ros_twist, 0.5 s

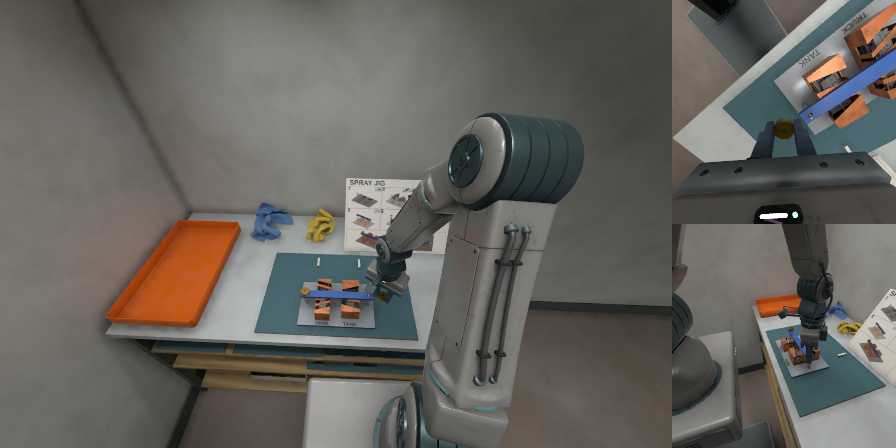R 405 23 922, 0 0 -100, 54 84 0, 26. Base. Camera 6 152 1594, 73 2 -69, 3 -100 0

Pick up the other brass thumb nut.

twist: {linear: {x: 0.042, y: 0.066, z: -0.006}, angular: {x: 0.00, y: 0.01, z: 1.33}}
gripper: {position: 0.015}
cmd_vel: {linear: {x: 0.000, y: 0.000}, angular: {z: 0.000}}
